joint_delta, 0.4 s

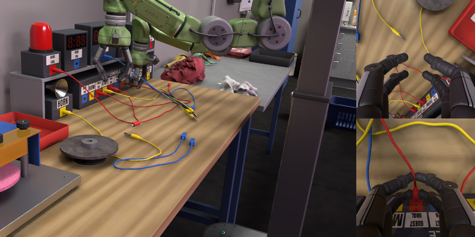R joints -19 19 25 61 135 123 66, 582 -31 41, 10 0 -99, -1 100 0, 0, tips 19 -7 144, 18 5 144, -18 11 145, -18 -12 145. L joints 30 -18 91 44 112 158 -68, 438 399 180, 0 0 -100, 87 50 0, 27, tips 19 22 147, 18 -21 146, -18 -21 146, -18 21 146. Torso joints 758. Base. Camera -148 1423 461, 32 -89 -32, -93 -37 9

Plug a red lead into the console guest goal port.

R502521487485508482508501t500506497i500489494m500484493r500516493 L500500500500500500500501t500500500i500499500m500500500r500500500 B500500500
